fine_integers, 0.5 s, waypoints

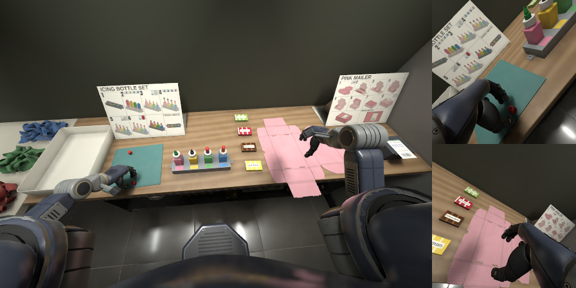R 410 -398 217, 0 0 -100, 97 -25 0, 68, tips 15 5 124, 24 88 125, 7 88 125, -10 41 66, -22 39 59. L 383 382 51, 0 0 -100, -96 27 0, 31, tips 15 -24 124, 24 -70 125, 6 -70 125, -10 -40 66, -22 -39 59. Base. Camera 104 -5 710, 57 -4 -82, -7 -100 0
41027,-39817,21705,24865,19189,-68,6792,1466,513,12448,2378,8787,12509,654,8824,12525,-1025,4054,6552,-2162,3947,5915,38345,38218,5132,18909,-25046,-38,3132,1491,-2352,12436,2359,-6983,12516,616,-6986,12524,-1006,-4002,6589,-2161,-3929,5922,0,0,0

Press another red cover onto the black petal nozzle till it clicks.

40988,-39847,21676,24872,19190,-58,6782,1529,481,12396,2375,8806,12509,651,8843,12527,-1028,4061,6506,-2139,3977,5874,38344,38124,4461,18921,-25049,-36,3092,1504,-2351,12433,2434,-6984,12521,618,-6971,12518,-1015,-4036,6577,-2081,-3881,5930,-1,9,3
